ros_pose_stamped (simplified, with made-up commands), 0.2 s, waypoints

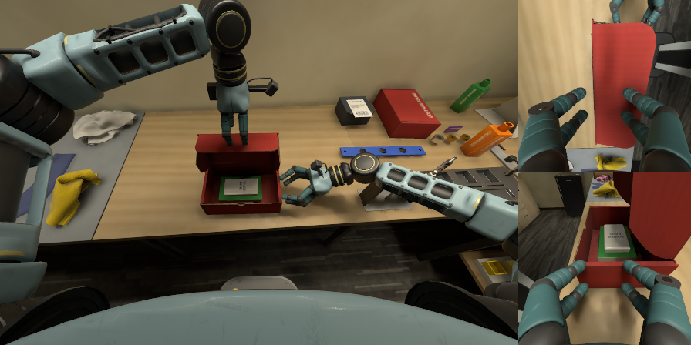R 398 -90 77, -1 88 -48, 100 1 0, 48, tips 19 -32 131, 19 32 131, -19 32 131, -19 -32 131. L 467 47 256, -1 0 -100, -100 -2 1, 48, tips 19 32 131, 19 -33 131, -19 -33 131, -19 32 131. Base. Head -1 56. Camera 121 -1 584, 56 -1 -83, -1 -100 0
right_pose: {position: {x: 0.3976, y: -0.0898, z: 0.0769}, orientation: {x: -0.605, y: -0.611, z: -0.360, w: 0.363}}
right_gripper: {position: 0.0485}
right_thumb: {thumb_x: 0.0185, thumb_y: -0.0325, thumb_z: 0.1309}
right_index: {index_x: 0.0186, index_y: 0.0322, index_z: 0.1309}
right_middle: {middle_x: -0.0186, middle_y: 0.0323, middle_z: 0.1312}
right_ring: {ring_x: -0.0186, ring_y: -0.0321, ring_z: 0.1313}
left_pose: {position: {x: 0.4668, y: 0.0474, z: 0.2556}, orientation: {x: 0.713, y: -0.701, z: -0.005, w: 0.002}}
left_gripper: {position: 0.0485}
left_thumb: {thumb_x: 0.0186, thumb_y: 0.0321, thumb_z: 0.1310}
left_index: {index_x: 0.0186, index_y: -0.0326, index_z: 0.1309}
left_middle: {middle_x: -0.0186, middle_y: -0.0331, middle_z: 0.1314}
left_ring: {ring_x: -0.0186, ring_y: 0.0322, ring_z: 0.1310}
base: {forward: 0.0000, left: 0.0000, turn_left: 0.000}
head: {pan: -0.014, tilt: 0.980}

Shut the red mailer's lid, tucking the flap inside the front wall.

right_pose: {position: {x: 0.3958, y: -0.0903, z: 0.0662}, orientation: {x: -0.608, y: -0.616, z: -0.352, w: 0.357}}
right_gripper: {position: 0.0564}
right_thumb: {thumb_x: 0.0155, thumb_y: -0.0384, thumb_z: 0.1317}
right_index: {index_x: 0.0186, index_y: 0.0352, index_z: 0.1319}
right_middle: {middle_x: -0.0186, middle_y: 0.0326, middle_z: 0.1315}
right_ring: {ring_x: -0.0186, ring_y: -0.0325, ring_z: 0.1314}
left_pose: {position: {x: 0.4557, y: 0.0471, z: 0.2262}, orientation: {x: 0.713, y: -0.701, z: -0.012, w: 0.009}}
left_gripper: {position: 0.0486}
left_thumb: {thumb_x: 0.0186, thumb_y: 0.0321, thumb_z: 0.1311}
left_index: {index_x: 0.0186, index_y: -0.0330, index_z: 0.1307}
left_middle: {middle_x: -0.0186, middle_y: -0.0327, middle_z: 0.1314}
left_ring: {ring_x: -0.0186, ring_y: 0.0323, ring_z: 0.1311}
